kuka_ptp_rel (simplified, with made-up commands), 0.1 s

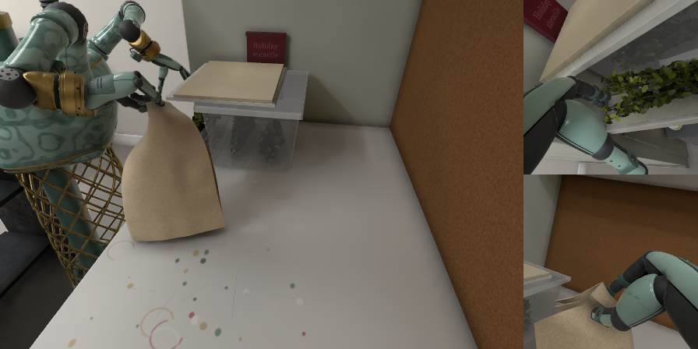R joints 166 28 -104 88 92 -104 -82, 237 -486 272, 67 33 -66, 73 -44 52, 5, tips 12 22 104, 14 43 105, 5 38 53. L joints 128 2 90 106 91 90 -76, 324 -55 147, 0 0 -100, -100 0 0, 81, tips 13 10 103, 18 -89 104, 3 -89 105. Torso joints 551. Camera 204 -1045 482, 32 76 -57, 92 -39 1

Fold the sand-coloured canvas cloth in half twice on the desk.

R: PTP_REL {A1 -0.28, A2 1.53, A3 0.09, A4 -3.11, A5 -1.62, A6 -0.73, A7 -0.25}
R: GRIP(0.3)
